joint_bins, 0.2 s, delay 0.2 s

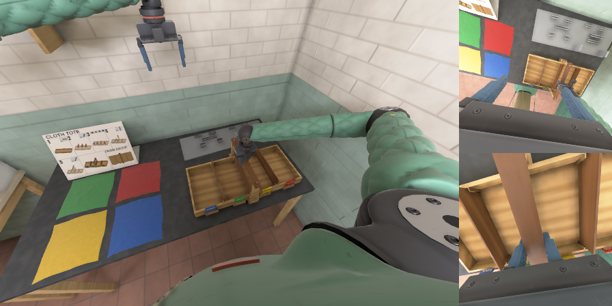R joints 66 60 -93 117 68 -75 62, 622 -296 175, 0 0 -100, -2 -100 0, 31. L joints 107 23 -90 90 -75 96 -112, 794 -26 658, 0 0 -100, 0 -100 0, 110. Torso joints 927. Base. Head -20 48. Camera 138 -30 864, 62 -23 -75, -34 -94 0

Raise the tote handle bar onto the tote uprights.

128 128 128 128 128 128 128 122 128 128 128 129 128 128 128 255 128 128 128 128 128 128
